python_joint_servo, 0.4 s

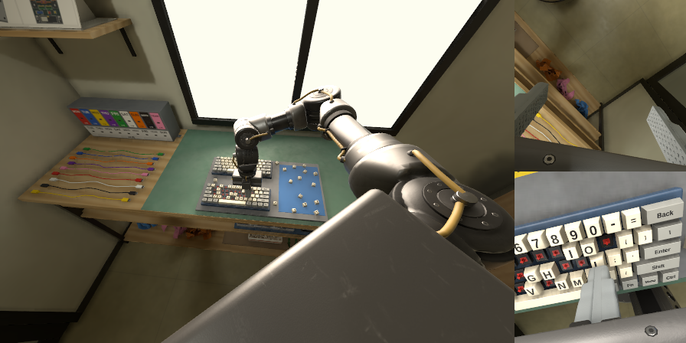R joints 82 33 -104 101 -71 -2 15, 464 -220 840, -12 9 -99, -62 -79 0, 0. L joints -19 137 22 110 -69 39 134, 431 450 1195, 0 0 -100, 0 100 0, 110. Torso joints 765. Head -33 50. Camera 115 -41 1457, 54 -35 -77, -54 -84 0
right.servo_j([1.424, 0.584, -1.817, 1.768, -1.236, -0.040, 0.260])
right.gripper.move(0.000)
left.servo_j([-0.331, 2.383, 0.392, 1.912, -1.205, 0.681, 2.345])
left.gripper.move(0.110)
torso.move(0.765)
head.move(-0.569, 0.874)

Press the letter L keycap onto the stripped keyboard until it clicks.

right.servo_j([1.406, 0.578, -1.822, 1.744, -1.222, -0.050, 0.241])
left.servo_j([-0.332, 2.384, 0.393, 1.911, -1.204, 0.682, 2.345])
